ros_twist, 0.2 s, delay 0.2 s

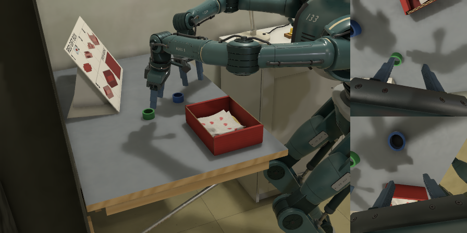R 492 -60 883, -11 18 -98, -71 -70 -5, 66. L 614 74 878, 17 -9 -98, 24 97 -5, 64. Base. Camera 465 1287 1488, 7 -87 -49, -100 -4 -7

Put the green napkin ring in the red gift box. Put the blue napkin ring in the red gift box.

right_twist: {linear: {x: 0.098, y: -0.081, z: -0.042}, angular: {x: 0.10, y: 0.16, z: -0.63}}
right_gripper: {position: 0.066}
left_twist: {linear: {x: 0.037, y: -0.070, z: -0.051}, angular: {x: 0.02, y: -0.11, z: -0.21}}
left_gripper: {position: 0.068}
cmd_vel: {linear: {x: 0.000, y: 0.000}, angular: {z: 0.00}}
